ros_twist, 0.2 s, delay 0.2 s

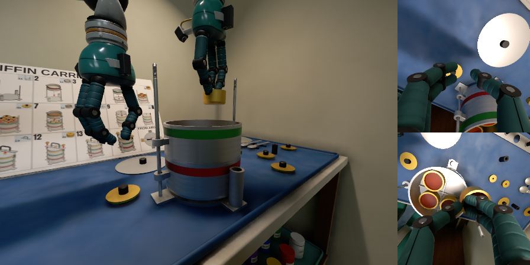R 473 -174 198, 6 -6 -100, 61 -79 8, 3, tips 0 -10 145, 12 9 147, -12 10 146. L 489 11 107, 0 0 -100, 70 -71 0, 20, tips 0 19 146, 12 -18 147, -12 -19 146. Base. Head -22 9. Camera 186 -34 152, 92 -36 -16, -37 -93 0

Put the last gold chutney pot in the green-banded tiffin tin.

right_twist: {linear: {x: -0.023, y: 0.024, z: -0.078}, angular: {x: -0.01, y: -0.01, z: 0.60}}
right_gripper: {position: 0.000}
right_thumb: {thumb_x: 0.000, thumb_y: 0.000, thumb_z: 0.000}
right_index: {index_x: 0.000, index_y: 0.000, index_z: 0.000}
right_middle: {middle_x: 0.000, middle_y: 0.000, middle_z: 0.000}
left_twist: {linear: {x: 0.000, y: 0.000, z: 0.000}, angular: {x: 0.00, y: 0.00, z: 0.00}}
left_gripper: {position: 0.021}
left_thumb: {thumb_x: 0.000, thumb_y: 0.000, thumb_z: 0.000}
left_index: {index_x: 0.000, index_y: 0.000, index_z: 0.000}
left_middle: {middle_x: 0.000, middle_y: 0.000, middle_z: 0.000}
cmd_vel: {linear: {x: 0.000, y: 0.000}, angular: {z: 0.00}}
head: {pan: 0.00, tilt: 0.00}
